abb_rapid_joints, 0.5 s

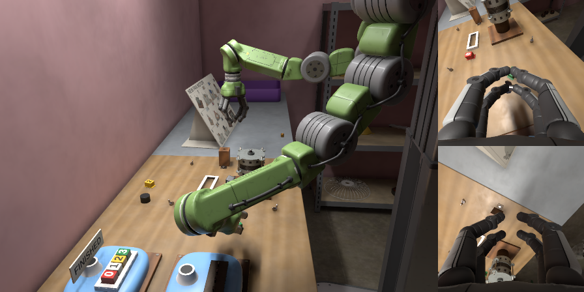R joints 5 -8 72 41 131 133 -91, 530 -235 174, 0 0 -100, -80 -60 0, 19, tips 19 -17 146, 18 18 146, -18 18 147, -18 -18 147. L joints 43 5 33 42 152 160 58, 407 294 79, -1 -82 -57, -97 15 -21, 0, tips 18 5 146, 18 -8 146, -18 -9 147, -18 10 147. Torso joints 803. Base. Camera 214 987 563, 28 -89 -37, -96 -28 -4
T_ROB_R: MoveAbsJ [5.1,-7.6,71.6,41.3,131.1,133.1,-91.0], vmax, fine, tool0;
T_ROB_R: g_MoveTo 19.1;
T_ROB_R: Set_thumb [18.8,-17.5,146.4];
T_ROB_R: Set_index [18.4,17.6,146.5];
T_ROB_R: Set_middle [-18.4,17.8,146.5];
T_ROB_R: Set_ring [-18.4,-17.9,146.6];
T_ROB_L: MoveAbsJ [42.8,5.3,33.3,41.5,151.7,159.8,58.5], vmax, fine, tool0;
T_ROB_L: g_MoveTo 0.0;
T_ROB_L: Set_thumb [18.0,4.7,146.4];
T_ROB_L: Set_index [18.4,-8.2,146.1];
T_ROB_L: Set_middle [-18.4,-9.2,146.6];
T_ROB_L: Set_ring [-18.4,9.9,146.7];
Set_torso [803.1];
Set_base [0.0,0.0,0.0];

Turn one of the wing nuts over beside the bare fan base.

T_ROB_R: MoveAbsJ [5.1,-7.2,71.4,41.1,131.1,133.0,-90.9], vmax, fine, tool0;
T_ROB_R: g_MoveTo 19.3;
T_ROB_R: Set_thumb [18.7,-17.6,146.3];
T_ROB_R: Set_index [18.4,18.5,146.2];
T_ROB_R: Set_middle [-18.4,18.2,146.6];
T_ROB_R: Set_ring [-18.4,-18.2,146.7];
T_ROB_L: MoveAbsJ [57.6,-20.4,46.3,43.5,155.6,165.3,57.8], vmax, fine, tool0;
T_ROB_L: Set_thumb [18.0,2.5,145.4];
T_ROB_L: Set_index [18.4,-4.0,145.0];
T_ROB_L: Set_middle [-18.4,-3.2,144.2];
T_ROB_L: Set_ring [-18.4,3.8,144.1];
